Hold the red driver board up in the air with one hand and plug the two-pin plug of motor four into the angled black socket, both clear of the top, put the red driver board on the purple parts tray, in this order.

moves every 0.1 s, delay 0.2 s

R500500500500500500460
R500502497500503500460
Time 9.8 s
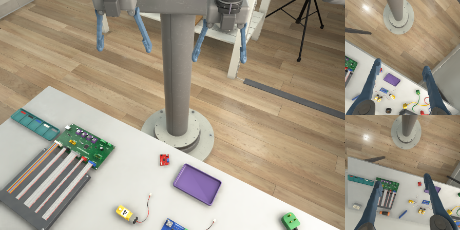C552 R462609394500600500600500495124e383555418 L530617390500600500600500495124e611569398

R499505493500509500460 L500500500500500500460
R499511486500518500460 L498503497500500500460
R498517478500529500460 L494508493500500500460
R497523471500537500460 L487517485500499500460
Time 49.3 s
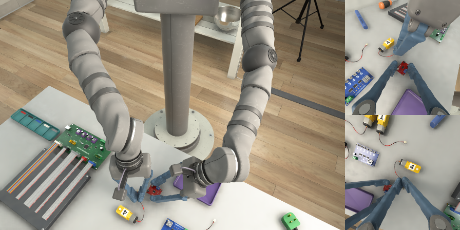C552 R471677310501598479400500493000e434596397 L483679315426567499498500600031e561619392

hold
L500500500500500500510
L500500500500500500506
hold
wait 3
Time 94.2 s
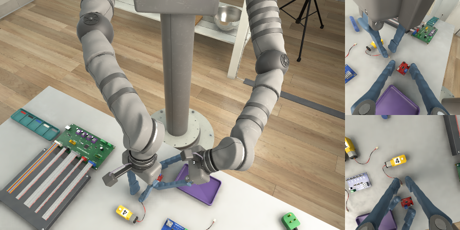C552 R472678312486597482421500562017e444597397 L484678326417556499499500600045e575630400

hold
hold
hold
R500500500500500500490
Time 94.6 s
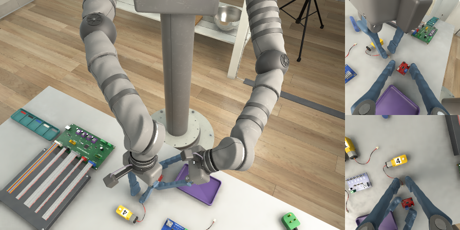C552 R472679312486597482421500561017e445597397 L484678326417556499499500600045e575630400

hold
hold
hold
hold
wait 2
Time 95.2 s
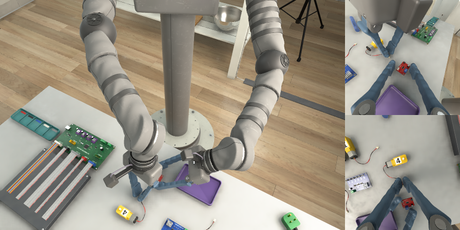C552 R472679312486597482421500562004e445597397 L484678326417556499499500600045e575630400

hold
R500502500
R500503500
R500504500
R500503499
R500503499
R500503499
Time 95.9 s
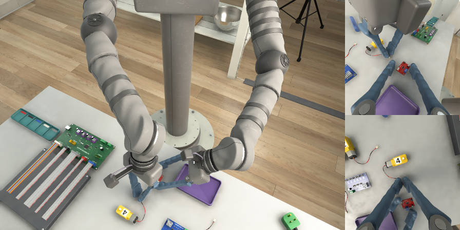C552 R472680312486597482421500561004e446598397 L484678326417556499499500600045e575630400

R501503499
hold
R501502499
R501503500
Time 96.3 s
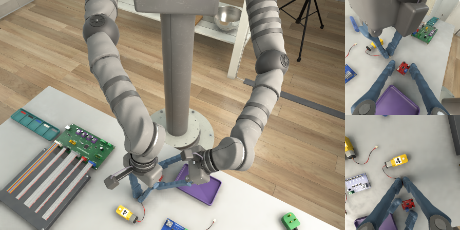C552 R472680312486597482421500562003e447598397 L484678326417556499499500600045e575630400

R501505500
R501506500500500500497
hold
hold
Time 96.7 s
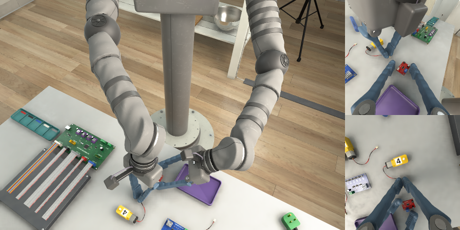C552 R472680311486597482421500562000e448598397 L484678326417556499499500600045e575630400

hold
hold
hold
R501503501
R501501501
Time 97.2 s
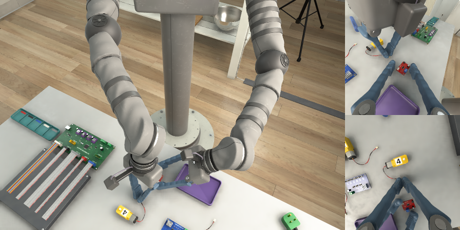C552 R472680311486597482421500562000e448598397 L484678326417556499499500600045e575630400

R501499501
R501497500
R500498500
R500500499
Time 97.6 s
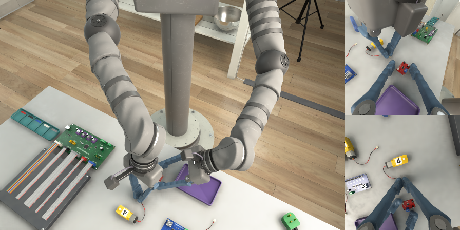C552 R472680312486597482421500562000e447598397 L484678326417556499499500600045e575630400

R500503500
hold
R500502500
hold
